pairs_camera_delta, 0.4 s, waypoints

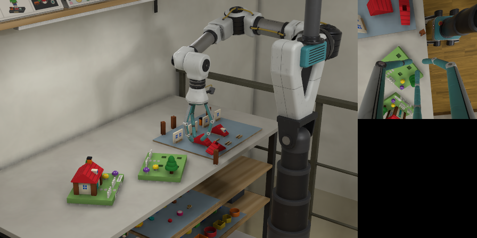R 66 70 2152, -1 93 37, 26 36 -90, 32, tips 0 -23 199, 19 11 200, -19 11 199. Base. Camera 1001, 0 -93 -37

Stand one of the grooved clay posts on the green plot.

position x=+77 y=+22 z=+69 rotation rx=+0.3 ry=-13.9 rz=-5.9 grip=+1 thumb thumb_x=+0 thumb_y=+0 thumb_z=+0 index index_x=+0 index_y=+0 index_z=+0 middle middle_x=+0 middle_y=+0 middle_z=+0 | base forward=+0 left=+0 turn_left=+0.0
